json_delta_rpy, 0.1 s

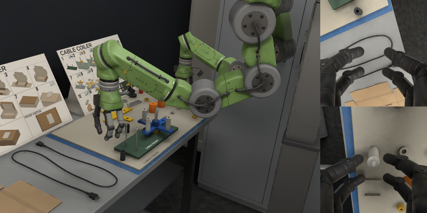R 433 -328 60, 0 0 -100, 9 100 0, 29, tips 18 -23 146, 18 23 146, -18 23 146, -18 -22 146. L 446 331 159, 0 0 -100, -85 52 0, 30, tips 18 23 147, 18 -23 147, -18 -23 146, -18 23 147. Base. Camera -95 1259 737, 34 -85 -41, -91 -40 7

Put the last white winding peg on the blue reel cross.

{"right": {"grip": 0.22, "thumb": {"thumb_x": 0.0, "thumb_y": 2.5, "thumb_z": 0.0}, "index": {"index_x": 0.0, "index_y": -2.6, "index_z": 0.0}, "middle": {"middle_x": 0.0, "middle_y": -2.5, "middle_z": 0.0}, "ring": {"ring_x": 0.0, "ring_y": 2.6, "ring_z": 0.0}}}
